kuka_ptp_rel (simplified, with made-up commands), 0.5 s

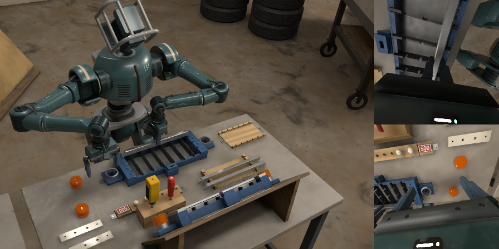R joints 100 70 -91 114 -83 95 -135, 401 -316 202, 0 1 -100, 0 -100 -1, 110. L joints 81 20 -94 127 79 -89 12, 272 24 92, 0 0 -100, -100 10 0, 15. Torso joints 441. Base. Camera 1432 -777 1296, -60 51 -61, 60 80 7

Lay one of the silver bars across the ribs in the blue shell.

L: PTP_REL {A1 -1.13, A2 0.39, A3 -1.31, A4 -0.33, A5 -1.88, A6 0.82, A7 -0.46}
L: GRIP(0.2)
